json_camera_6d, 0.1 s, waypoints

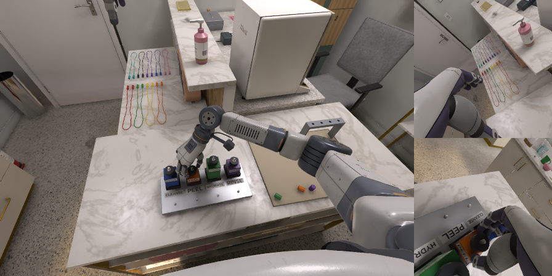R -55 116 674, 0 63 78, -79 48 -39, 38, tips 15 20 124, 24 74 126, 7 73 125, -10 40 66, -21 39 58. L -195 -279 393, 0 63 77, 21 76 -62, 96, tips 15 12 123, 21 -106 124, 4 -106 125, -13 -107 122, -28 -104 102. Base. Camera 687, 0 -63 -77
{"right": {"position": [-0.055, 0.116, 0.674], "rotation": [0.619, 0.612, -0.493, -0.785, 0.485, -0.385], "gripper": 0.038, "thumb": [0.015, 0.020, 0.124], "index": [0.024, 0.074, 0.126], "middle": [0.007, 0.073, 0.125], "ring": [-0.010, 0.040, 0.066], "little": [-0.021, 0.039, 0.058]}, "left": {"position": [-0.195, -0.279, 0.393], "rotation": [0.979, -0.158, 0.130, 0.205, 0.758, -0.619], "gripper": 0.096, "thumb": [0.015, 0.012, 0.123], "index": [0.021, -0.106, 0.124], "middle": [0.004, -0.106, 0.125], "ring": [-0.013, -0.107, 0.122], "little": [-0.028, -0.104, 0.102]}, "base": [0.000, 0.000, 0.000]}

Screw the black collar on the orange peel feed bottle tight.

{"right": {"position": [-0.057, 0.116, 0.672], "rotation": [0.925, 0.294, -0.239, -0.379, 0.719, -0.583], "gripper": 0.037, "thumb": [0.014, 0.020, 0.124], "index": [0.024, 0.074, 0.126], "middle": [0.007, 0.074, 0.125], "ring": [-0.010, 0.040, 0.065], "little": [-0.021, 0.039, 0.060]}, "left": {"position": [-0.195, -0.279, 0.393], "rotation": [0.979, -0.159, 0.130, 0.205, 0.758, -0.619], "gripper": 0.096, "thumb": [0.015, 0.012, 0.123], "index": [0.021, -0.106, 0.124], "middle": [0.004, -0.106, 0.125], "ring": [-0.013, -0.107, 0.122], "little": [-0.028, -0.104, 0.102]}, "base": [0.000, -0.001, 0.000]}
